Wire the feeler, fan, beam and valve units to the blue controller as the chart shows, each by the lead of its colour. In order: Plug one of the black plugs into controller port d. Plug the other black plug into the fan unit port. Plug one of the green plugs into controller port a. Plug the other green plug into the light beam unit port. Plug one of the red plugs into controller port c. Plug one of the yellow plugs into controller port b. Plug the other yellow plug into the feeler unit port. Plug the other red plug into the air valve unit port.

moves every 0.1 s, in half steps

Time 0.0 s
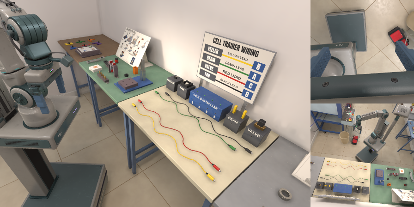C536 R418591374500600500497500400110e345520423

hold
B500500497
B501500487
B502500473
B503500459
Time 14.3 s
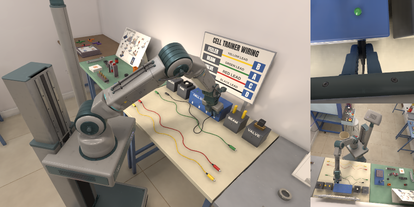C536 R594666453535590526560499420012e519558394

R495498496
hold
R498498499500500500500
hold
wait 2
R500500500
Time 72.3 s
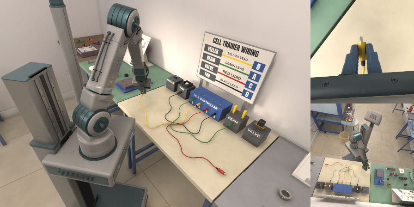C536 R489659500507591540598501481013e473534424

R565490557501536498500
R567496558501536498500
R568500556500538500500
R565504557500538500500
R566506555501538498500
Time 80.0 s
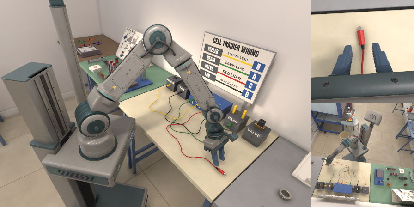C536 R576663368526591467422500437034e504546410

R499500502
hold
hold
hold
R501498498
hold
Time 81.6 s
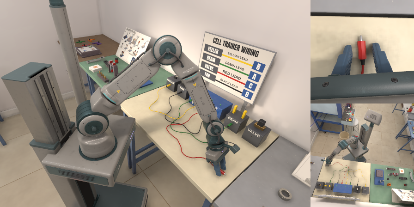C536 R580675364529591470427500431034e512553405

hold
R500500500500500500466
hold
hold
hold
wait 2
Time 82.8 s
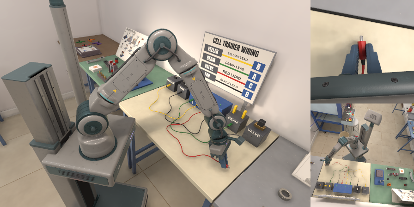C536 R583665367534591476442500419012e507546400

R533464530501462498500
R537470533501462498500
R541474536500462500500
R541482539500462500500
R543486540500460500500
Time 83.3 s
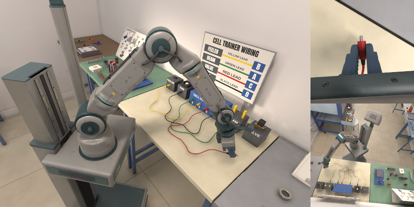C536 R593659376541591488473500404012e506543390

R544490538501460498500
R545492539501462498500
R544496541500462500500
R543498543500462500500
R543502540501462498500
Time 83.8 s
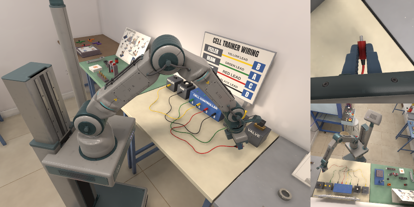C536 R604658385542591501504500400012e511548380

R543504540501462498500
R543508540500462500500
R541510541500462500500
R541514539501462498500
R538516536501462498500
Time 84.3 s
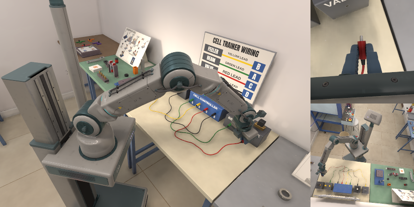C536 R616660397539591517540500408012e519558372

R537520533500464500500
R534522531500466500500
R527522523500474500500
R518520516503484500500
R510512510
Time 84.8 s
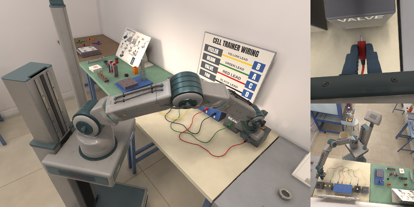C536 R622665403534591526560501420012e527571368

R505504504500498500500
hold
hold
R508500503
R515500506498500499500
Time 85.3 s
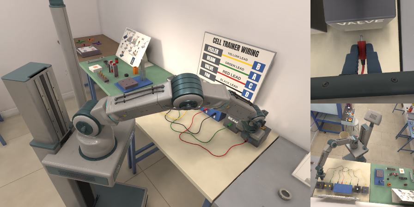C536 R624666403534591526560501420012e527573369

R516500509
R514498508
R512500507
R511500508
R513500510
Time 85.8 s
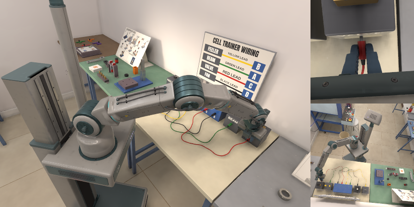C536 R627666406534591525560500420012e529576371

R515500514
R518500513
R518500513
R516500512
hold
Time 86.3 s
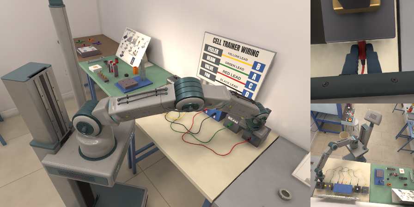C536 R629666407533591525560500420012e531578373

R503498502
R497500498
R495498496
hold
R496498499
R496498499
R498498499500500500500 B500500500
hold
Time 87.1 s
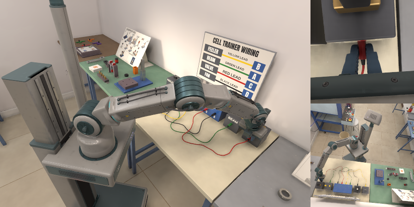C536 R629666407534591525560499420012e530577372

hold
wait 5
R500500500500500500522
hold
hold
R490482493
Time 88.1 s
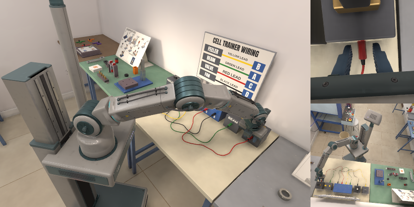C536 R629666407534591525560499420034e530577373

R478456483500500500509
R463430472
R454420465500500500511
R447418460
R443422459502500501506
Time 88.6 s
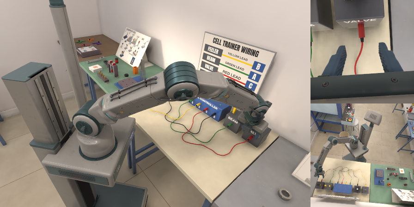C536 R621652401535590525560499420054e520561366

R446436462
R454452468
R471472478
R487488490
hold
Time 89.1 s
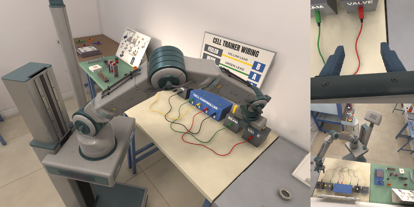C536 R610639393535590526560500420060e510550361

hold
hold
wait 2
R502498501
hold
hold
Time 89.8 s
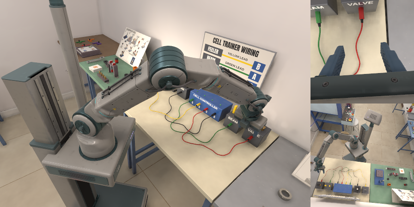C536 R610639393534590526560500420060e511550361

hold
hold
hold
hold
hold
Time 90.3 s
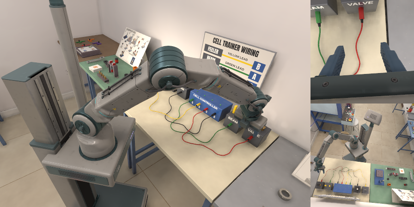C536 R610639393534590526560500420060e511550361

hold
hold
hold
hold
hold
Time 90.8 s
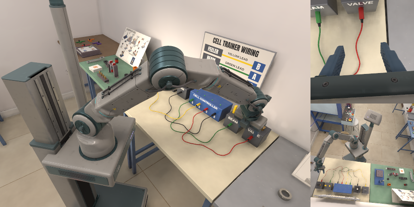C536 R610639393534590526560500420060e511550361

done
